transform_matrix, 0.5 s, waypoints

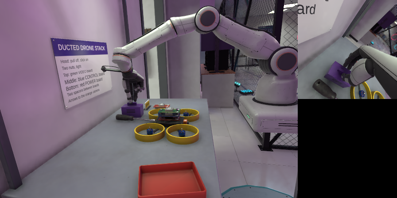R 778 -55 963, 0 -3 -100, 6 -100 3, 26, tips 21 43 176, 33 90 178, 9 90 178, -14 57 94, -30 55 85. Base. Camera 383 887 1215, 28 -93 -25, -96 -27 -8
matrix: 0.998 0.061 -0.005 0.778 0.060 -0.998 -0.030 -0.055 -0.007 0.030 -1.000 0.963; gripper: 0.026; thumb: 0.021 0.043 0.176; index: 0.033 0.090 0.178; middle: 0.009 0.090 0.178; ring: -0.014 0.057 0.094; little: -0.030 0.055 0.085
base: 0.000 0.000 0.000

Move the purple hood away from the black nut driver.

matrix: 0.998 0.062 0.005 0.780 0.062 -0.998 -0.029 -0.054 0.003 0.029 -1.000 0.948; gripper: 0.024; thumb: 0.021 0.045 0.176; index: 0.033 0.089 0.178; middle: 0.009 0.088 0.178; ring: -0.015 0.057 0.094; little: -0.029 0.055 0.085
